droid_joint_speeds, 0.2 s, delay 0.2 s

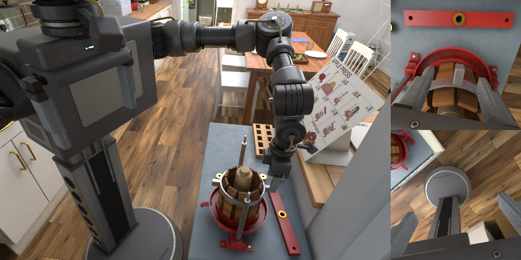R joints 143 31 -89 125 -84 53 -172, 341 -183 1316, 0 0 -100, 0 -100 0, 110. L joints 100 20 -119 89 -64 10 0, 566 188 957, 0 0 -100, 36 -93 0, 58. Torso joints 801. Base. Camera 607 -345 1502, -42 68 -60, 85 53 1

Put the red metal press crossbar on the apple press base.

[0.01, 0.02, 0.00, 0.01, 0.00, 0.01, 0.00, 0.00, -0.07, 0.21, -0.38, -0.14, 0.35, 0.00, -1.88, 0.47, -0.002, 0.000, 0.000, 0.00]
